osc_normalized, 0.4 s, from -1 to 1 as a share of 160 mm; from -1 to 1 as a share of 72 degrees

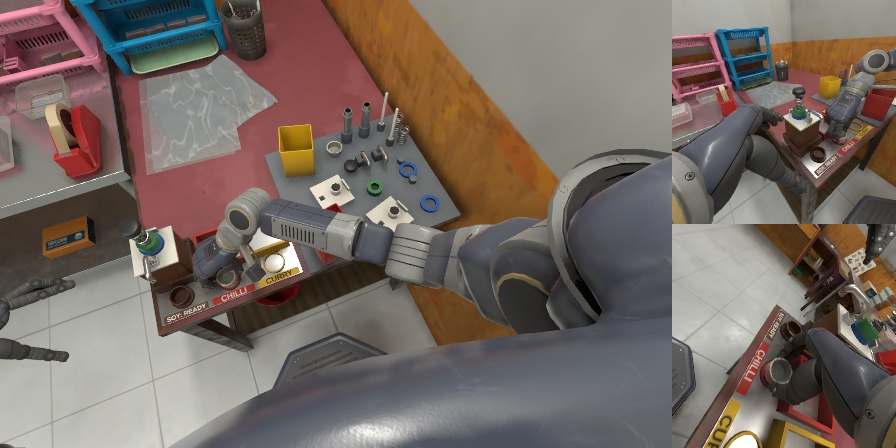R 385 132 40, -1 0 -100, -1 100 0, 37, tips 15 19 124, 24 71 125, 6 71 125, -10 42 56, -22 42 51. L 349 374 191, 4 -61 -79, -92 28 -26, 96, tips 15 12 123, 21 -106 124, 4 -106 125, -13 -107 122, -28 -104 102. Base. Head -22 64. Camera 90 -21 764, 40 -16 -90, -37 -93 0

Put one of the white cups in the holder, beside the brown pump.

[0.004, 0.003, -0.044, 0.014, 0.009, 0.001, 0.54, 0.000, 0.000, 0.000, 0.000, 0.000, 0.000, 0.000, 0.000, 0.000, 0.000, 0.000, 0.000, 0.000, 0.000, 0.000, 0.000, 0.000, 0.000, 0.000, 0.000, 0.000, -1.00, 0.000, 0.000, 0.000, 0.000, 0.000, 0.000, 0.000, 0.000, 0.000, 0.000, 0.000, 0.000, 0.000, 0.000, 0.000, 0.000, 0.000, 0.000, 0.000, 0.000]
